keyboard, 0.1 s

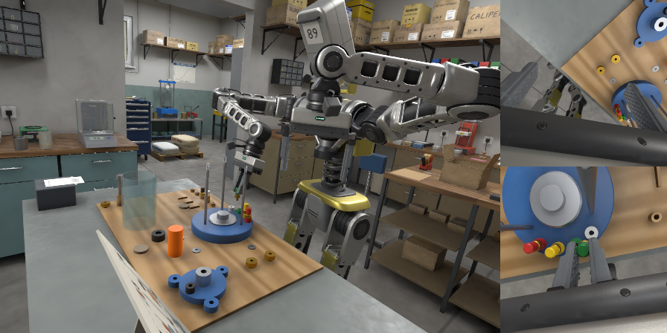R -11 334 917, -27 94 -21, -61 0 79, 14. L 144 150 570, 0 100 0, -95 0 30, 110. Base. Camera 1301, 2 26 96, 100 -9 0

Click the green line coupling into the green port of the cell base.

R> d3 f5 s4 x14
